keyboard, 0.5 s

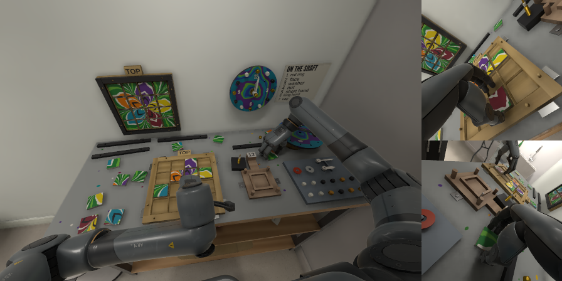R 270 532 470, -1 100 0, -94 -1 -34, 47, tips 17 13 123, 26 77 125, 6 76 125, -13 40 67. L -65 511 253, -18 98 -1, 13 1 -99, 55, tips 17 -10 124, 27 -83 125, 6 -80 124, -13 -42 59. Base. Camera 548, 0 69 72, 100 0 0

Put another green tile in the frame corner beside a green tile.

R> a2 r20 x17 thumb 0 13 -1 index 1 -3 -1 middle 0 -7 -1 ring 0 0 -3 L> a83 r19 w40 q2 l3 z5 ring 0 1 4
